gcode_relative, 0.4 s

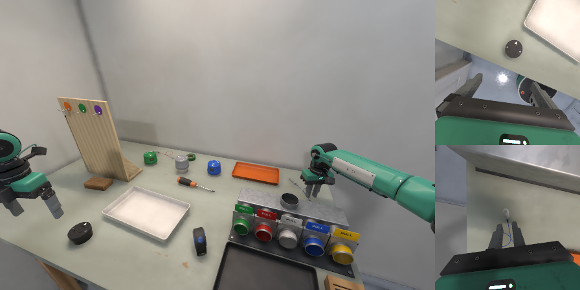R 751 -363 35, -1 -1 -100, -13 99 -1, 21. L 452 526 191, 0 0 -100, 0 -100 0, 110. Base. Head 4 27. Camera 146 7 575, 89 6 -46, 7 -100 0

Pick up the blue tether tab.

T1 G91 G1 X0.5 Y0.8 Z-20.4
